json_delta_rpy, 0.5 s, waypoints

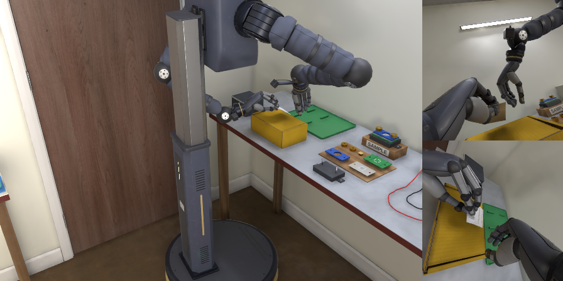R 371 -35 134, 13 -13 -98, 49 87 -5, 12, tips 15 33 125, 21 61 125, 4 61 125, -13 61 122, -27 63 109. L 300 39 144, 84 -41 -35, -42 -8 -90, 0, tips 15 -39 124, 21 -49 125, 4 -52 125, -13 -54 121, -27 -50 109. Base. Camera -636 -1386 911, 35 80 -48, 91 -42 -4

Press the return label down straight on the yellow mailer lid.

{"right": {"position": {"x": -7.3, "y": 40.8, "z": -2.1}, "grip": 0.14, "thumb": {"thumb_x": 0.2, "thumb_y": 0.0, "thumb_z": 0.0}, "index": {"index_x": 0.0, "index_y": 0.0, "index_z": 0.3}, "middle": {"middle_x": 0.0, "middle_y": -0.4, "middle_z": 0.3}, "ring": {"ring_x": 0.0, "ring_y": -0.1, "ring_z": 0.0}, "little": {"little_x": -0.1, "little_y": -0.1, "little_z": 0.0}}, "left": {"position": {"x": -4.0, "y": -0.9, "z": -20.2}, "rotation": {"roll": -6.8, "pitch": -0.3, "yaw": 2.0}, "thumb": {"thumb_x": 1.1, "thumb_y": -7.4, "thumb_z": -2.2}, "index": {"index_x": -0.5, "index_y": 5.9, "index_z": -2.3}, "middle": {"middle_x": 0.1, "middle_y": 1.7, "middle_z": -0.9}, "ring": {"ring_x": 0.0, "ring_y": -0.1, "ring_z": 0.0}, "little": {"little_x": 0.0, "little_y": 0.2, "little_z": -0.1}}}
